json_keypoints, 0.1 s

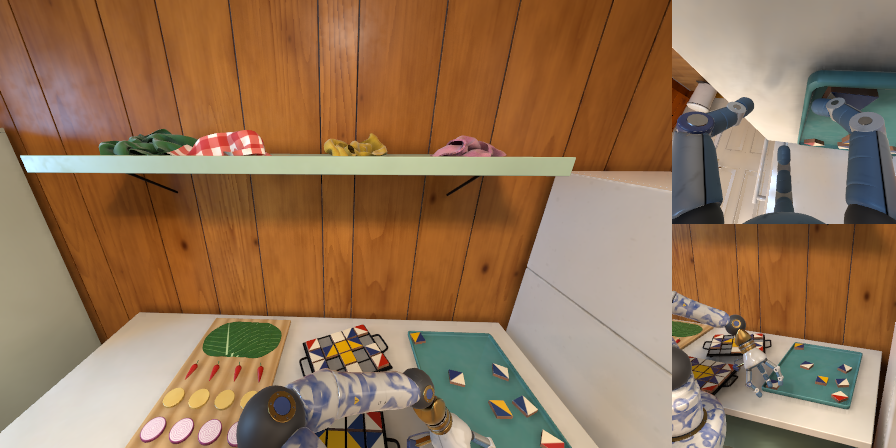R 366 -150 46, -15 -57 -81, 86 -48 18, 75, tips 0 -47 147, 38 22 147, -40 23 147. Base. Camera 33 155 768, 94 3 -35, 4 -100 0
{"arm": {"points": [384.4, -81.8, 142.8, 325.2, -127.2, 37.4, 406.9, -173.0, 54.2], "thumb": [0.0, -46.6, 147.0], "index": [37.9, 21.9, 146.6], "middle": [-40.2, 23.1, 146.5]}, "base": [0.0, 0.0, 0.000]}

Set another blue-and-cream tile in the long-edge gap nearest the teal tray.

{"arm": {"points": [399.6, -83.1, 142.5, 339.7, -128.3, 37.2, 422.6, -174.7, 54.1], "thumb": [0.0, -46.4, 147.0], "index": [40.1, 22.9, 146.9], "middle": [-40.1, 23.1, 146.6]}, "base": [0.0, 0.1, 0.000]}
